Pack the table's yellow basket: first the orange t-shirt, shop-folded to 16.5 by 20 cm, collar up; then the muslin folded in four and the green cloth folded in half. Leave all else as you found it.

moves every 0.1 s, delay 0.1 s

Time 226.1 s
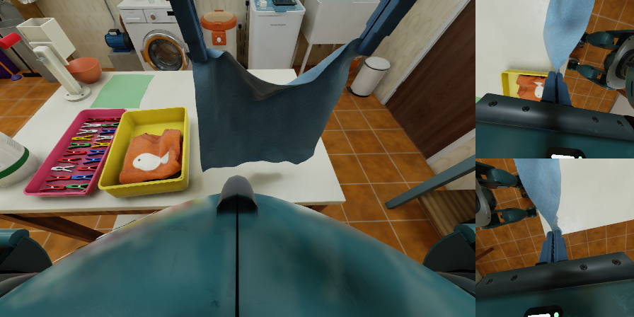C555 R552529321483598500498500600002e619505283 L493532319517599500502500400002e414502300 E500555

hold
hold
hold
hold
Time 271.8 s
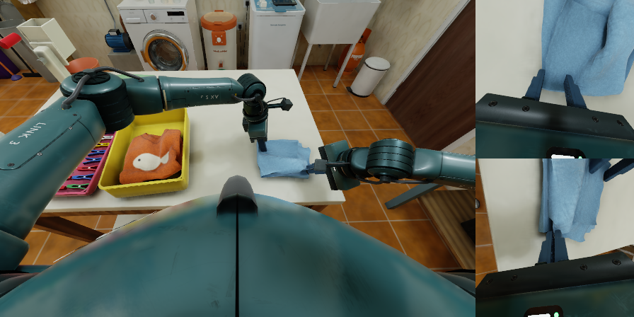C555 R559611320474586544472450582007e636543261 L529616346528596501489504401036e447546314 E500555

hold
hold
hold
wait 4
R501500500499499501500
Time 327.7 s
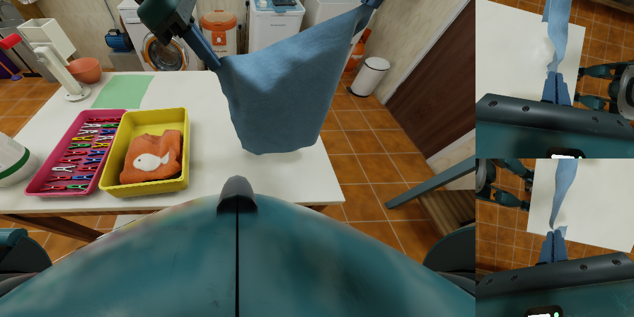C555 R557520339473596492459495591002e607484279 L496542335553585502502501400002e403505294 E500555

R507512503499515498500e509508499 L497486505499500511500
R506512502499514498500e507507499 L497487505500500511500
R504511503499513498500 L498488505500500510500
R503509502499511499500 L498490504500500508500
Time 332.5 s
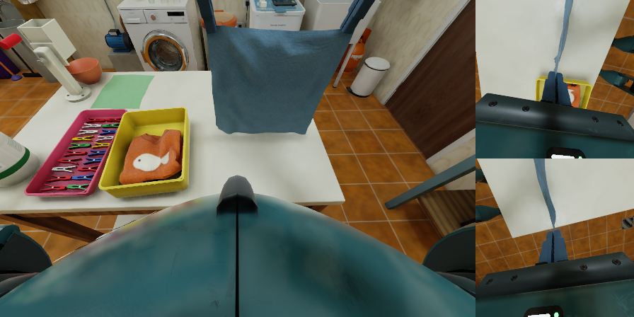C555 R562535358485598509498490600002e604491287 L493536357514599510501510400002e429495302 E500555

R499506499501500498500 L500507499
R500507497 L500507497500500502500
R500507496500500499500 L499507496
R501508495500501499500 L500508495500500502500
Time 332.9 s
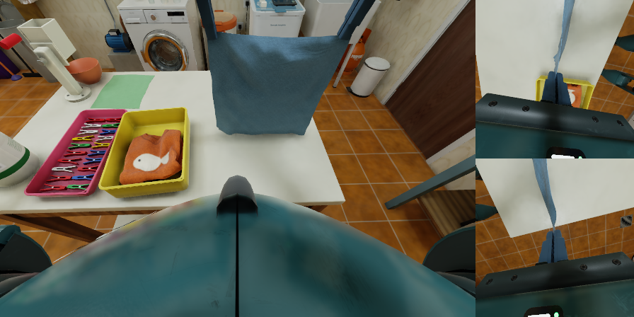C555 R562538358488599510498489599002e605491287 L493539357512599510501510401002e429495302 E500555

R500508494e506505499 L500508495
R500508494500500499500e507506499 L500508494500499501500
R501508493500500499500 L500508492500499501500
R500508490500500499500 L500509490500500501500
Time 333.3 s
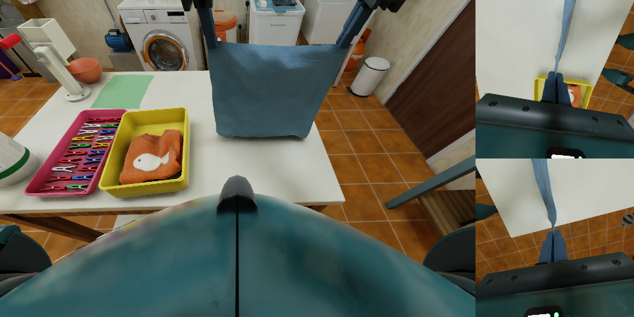C555 R562541356489599510498490599002e607492287 L493542355511599511502510401002e428496302 E500555

R500509487500500499500 L500509487
R500509485500500499500 L500510485500500501500
R500509483 L501510483e494496495
R501511481 L501511482
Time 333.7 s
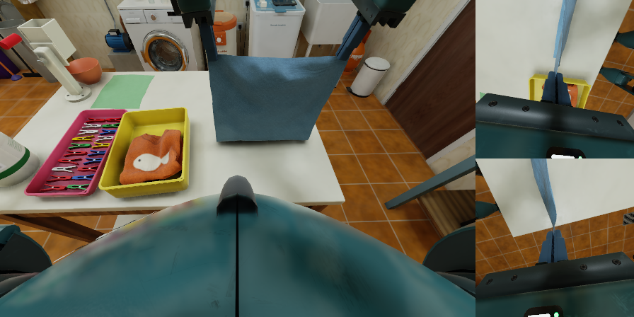C555 R562545350491599510498489599002e610493284 L493547349509599511502511401002e425496301 E500555

R501512481500500499500 L500512481
R500513480499500499500 L500514480499500501500
R500515479 L500515479498500501500
R501517478498501500500e515513492 L501517478
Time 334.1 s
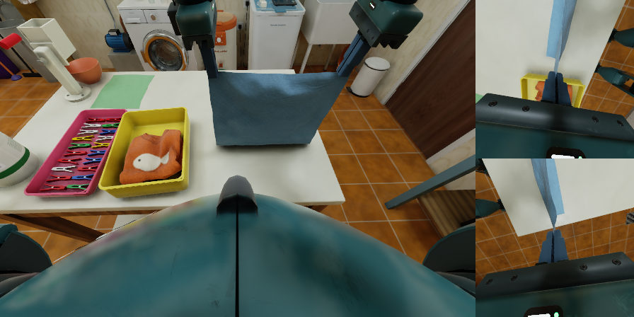C555 R563551342492599510498490599002e615494280 L493552341508599510502510401002e422495299 E500555

R501518477 L501519476498500500500
R501520475498500500500 L500520475
R501520474 L500521474498500500500
R500521473498500500500 L500522473498500500500
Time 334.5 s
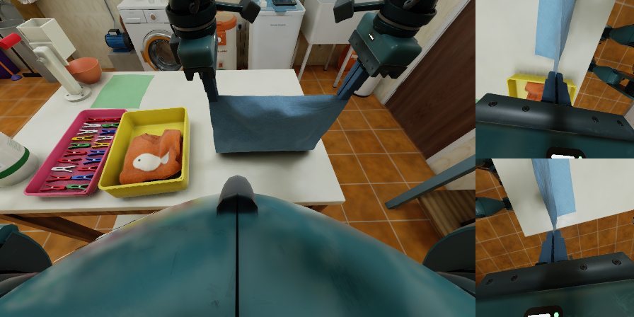C555 R563559332492599507498492600002e621499276 L493560330508599508501508400002e419496299 E500555

R501521473498500500500e513516492 L500522473498500500500
R501521473497500500500e513517492 L500521474498500500500
R501520474 L501520475497500500500e499501500
R500519476498500500500 L500519477
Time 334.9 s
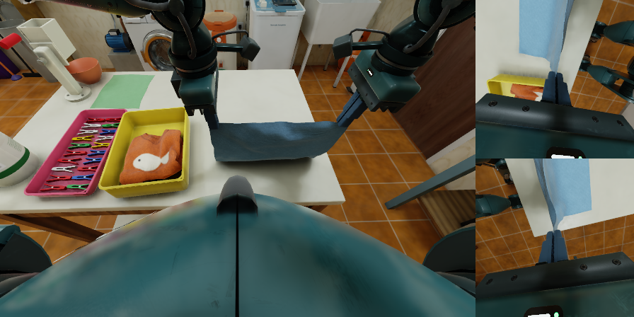C555 R563568321492600505498495600002e626505273 L493569319508600505501505400002e417498299 E500555

R500517478498500500500 L500518478498500500500
R501516480497501500500 L500517480498500500500
R501514483e507515496 L501514483498500500500
R500509489e506513498 L501508490
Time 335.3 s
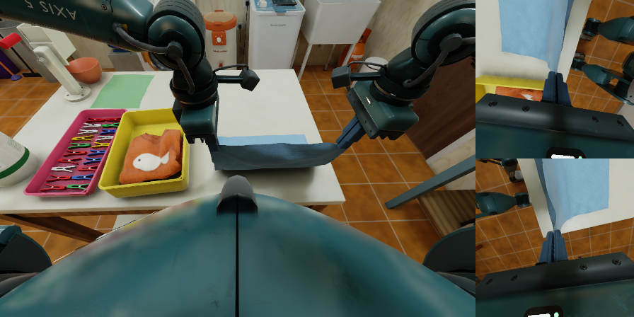C555 R563575312492600502498498600002e629509270 L494576310509600502501502400002e417499299 E500555

L500503496
hold
hold
R501504495 L500504495
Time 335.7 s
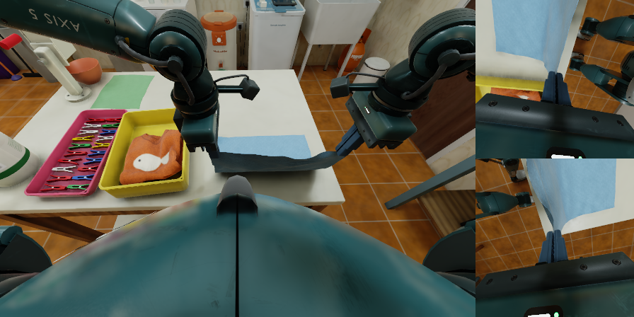C555 R563577310492600501498499600002e631513269 L494578308509600502501501400002e417499300 E500555

R501508490499500500500 L500509490499500500500
R500510488 L500510488
R500508490499500500500 L500508490
R500506493 L500505493499500500500
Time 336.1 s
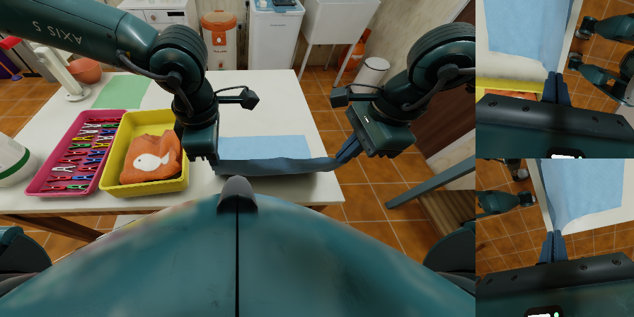C555 R563580306492600500498499600002e632514268 L494581305509600501501501400002e417500300 E500555

R500504496 L501503496
R500502498 L500502498
hold
L500500500
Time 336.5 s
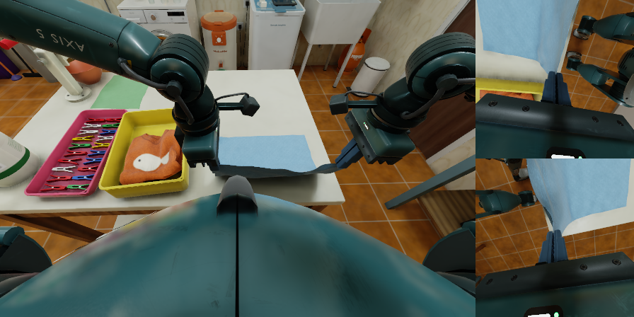C555 R563581304492600500498500600002e632515267 L494582303509600500501500400002e418501301 E500555

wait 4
R500500502499500500500 L500500502
R500500505 L500500505499500500500
R500500509498500500500 L499500509497500500500
R499500513497500499500 L499500512496500500500
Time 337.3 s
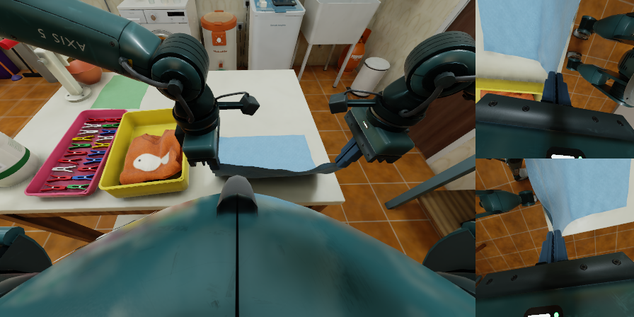C555 R563581305492600499498501600002e632515268 L494582304509600499501499400002e418501301 E500555

R499501517495500499500 L500501516496500501500
R500502520494500499500 L500501520495500501500
R500503524494500500500 L500502523494500501500
R500504526494500500500e484494522 L499503526494500500500
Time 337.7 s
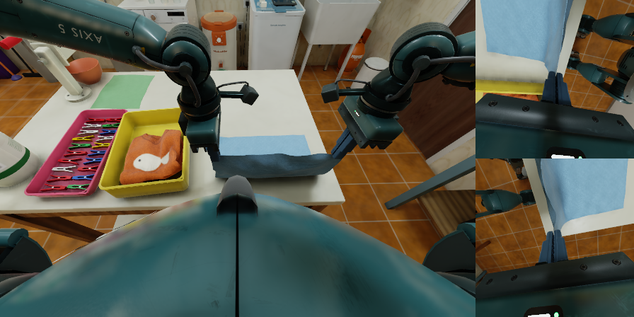C555 R563581312493599493498507600002e628513274 L494583310508599493502493400002e418504303 E500555

R499506527494500499500 L498505527494500500500
R499508528494500499500 L498507528494500500500
R500511528494500500500 L499511529494500500500e512513509
R500514529494500500500 L499513529494500500500
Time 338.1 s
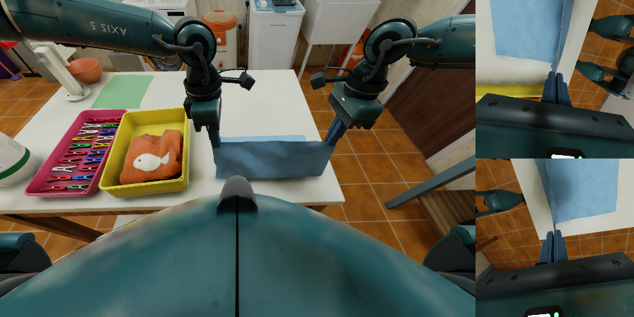C555 R563583323494598484498516599002e621512284 L493585322507598484502484401002e420510306 E500555

R500517528493500500500 L499515528493500500500
R500518527493500500500 L499517527493500499500
R500521527494500500500 L499520527494500499500
R500523527494500500500 L498523526495500500500
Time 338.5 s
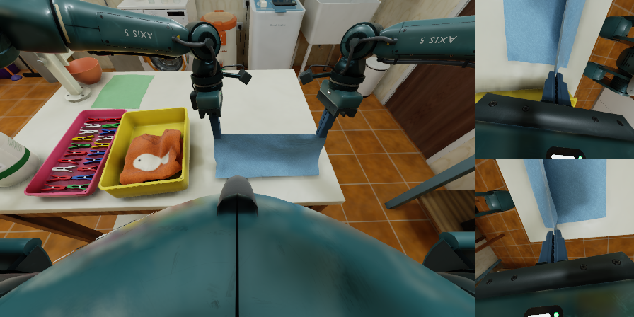C555 R563590335493596474498526597002e613516294 L493591333507596474502474403002e426517310 E500555

R500526525494500500500 L498524525494500500500
R500526523494500499500 L499525524494500500500
R500525520495500499500 L499524522495500500500
R500523518495501500500 L499523519496500500500
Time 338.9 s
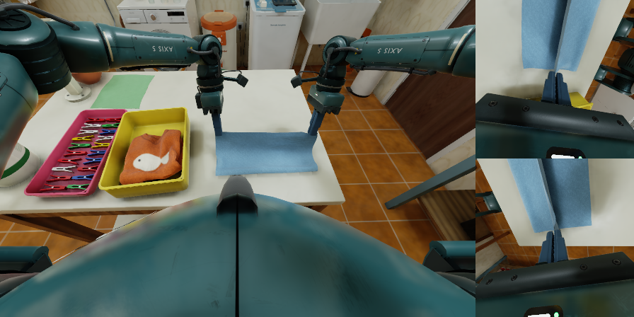C555 R563600346494594465498535594002e602524304 L492601344508594465502465406002e434528313 E500555

R501521515496501500500 L499520515496500500500
R501519512496500500500 L500518513496500500500
R501516509497500499500 L500515510497500500500
R500513506497500499500 L499513508498500500500
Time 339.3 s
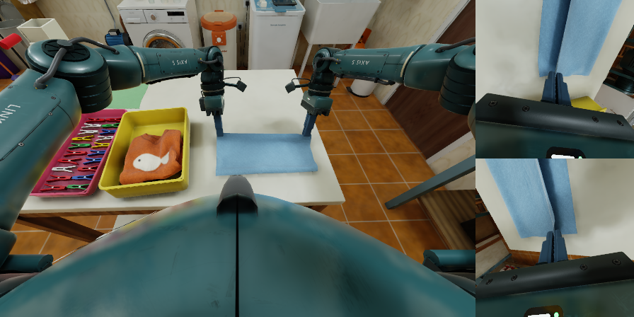C555 R563607352493591460498540592002e592533309 L492609350508591460502460409002e445537315 E500555

R500509504 L499509505
R500506503499500500500 L500506503499500500500
R501503501
hold
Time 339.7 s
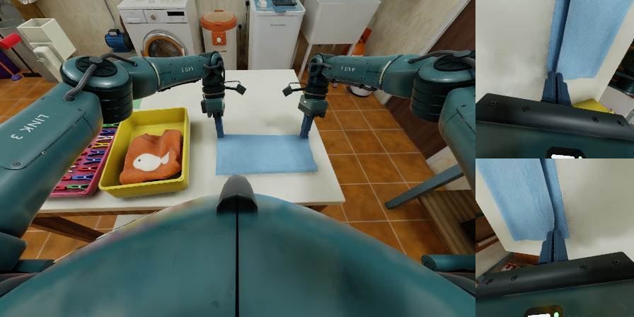C555 R563612355494590457499543590002e587538311 L492614353508590457502457410002e450542314 E500555

hold
hold
L499500500
R500500501
R500500503499499500500 L499500501
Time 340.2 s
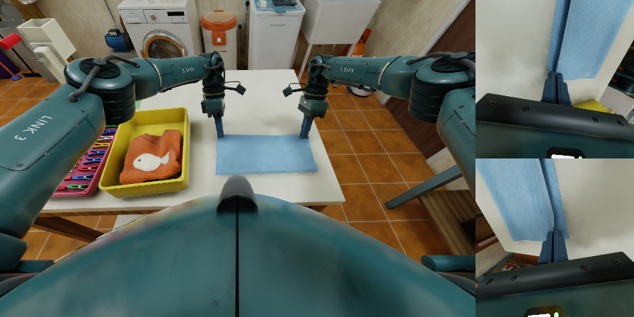C555 R563613355494590456499544590002e587538311 L492614353508590457502457410002e451542314 E500555

R500501504
R501501505 L500501502
R501501504
R501501503 L500501501
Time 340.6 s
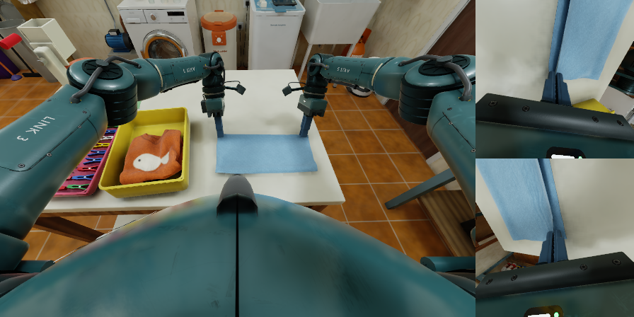C555 R563613357494589456498544590002e584540312 L492614353508590457502457410002e452543314 E500555

hold
L499500500
hold
hold
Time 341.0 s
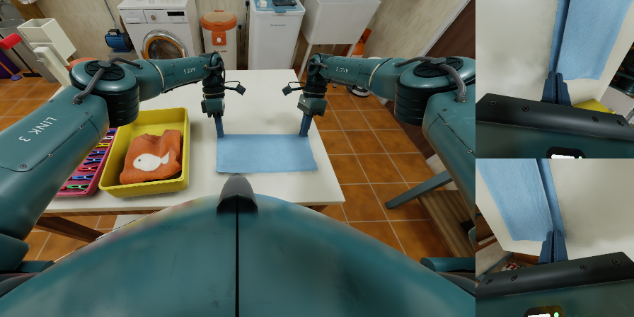C555 R563613357494589456498544590002e583541312 L492614354508590457502456410002e452543314 E500555

R500500500500500499518 L500500500499500501518
hold
R500500500500500500500 L500499500
R500499500
